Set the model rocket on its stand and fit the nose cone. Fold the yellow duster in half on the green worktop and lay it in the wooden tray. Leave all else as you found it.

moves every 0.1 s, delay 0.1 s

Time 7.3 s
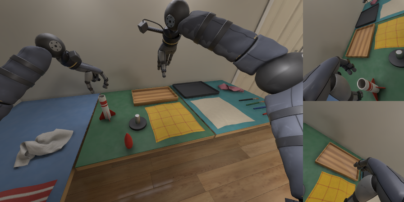C533 R512535374500600500491500600096t515488623i521606624m504606625r487607622l472604602e577518308 L433556366500600500444500417051t515487625i524420625m506420625r490460566l478461560e387548287 E495533

L499528501
L500531500
L500528500
L500520500e495508495
L500512499e496503496
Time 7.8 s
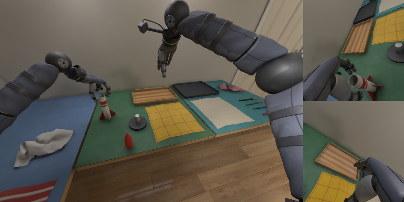C533 R512535374500600500491500600096t515488623i521606624m504606625r487607622l472604602e577518308 L433570367500600500445500417051t515487625i524420625m506420625r490460566l478461560e384556285 E495533

L500505499
hold
hold
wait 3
L500499501
hold
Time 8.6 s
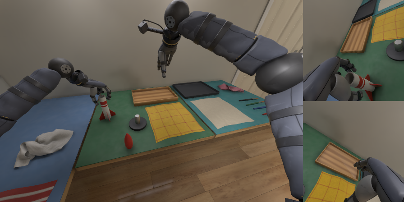C533 R512536374500600500491500600096t515488623i521606624m504606625r487607622l472604602e577518308 L432574367500600500445500417051t515487625i524420625m506420625r490460566l478461560e383557284 E495533

hold
hold
Lt500490499i500508500m500508500
Lt500487499i500512500m500511500
Lt500487500i500512500m500511500
Lt500490500i500510500m500510500
